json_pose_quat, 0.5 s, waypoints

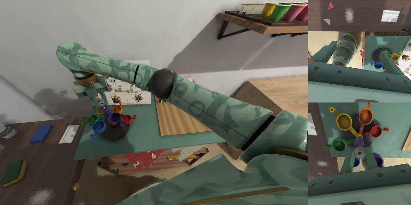R 504 86 224, 0 -1 -100, 1 -100 1, 28. L 361 387 347, 0 0 -100, 89 -45 0, 110. Base. Camera 124 -28 577, 62 -24 -75, -36 -93 0
{"right": {"position": [0.504, 0.086, 0.224], "rotation": [0.004, 1.000, 0.003, -0.002], "gripper": 0.028}, "left": {"position": [0.361, 0.387, 0.347], "rotation": [0.002, 0.853, 0.522, 0.000], "gripper": 0.110}, "base": [0.000, 0.000, 0.000]}

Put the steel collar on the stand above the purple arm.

{"right": {"position": [0.504, 0.086, 0.209], "rotation": [0.003, 1.000, 0.003, 0.001], "gripper": 0.025}, "left": {"rotation": [0.002, 0.853, 0.522, 0.001]}}
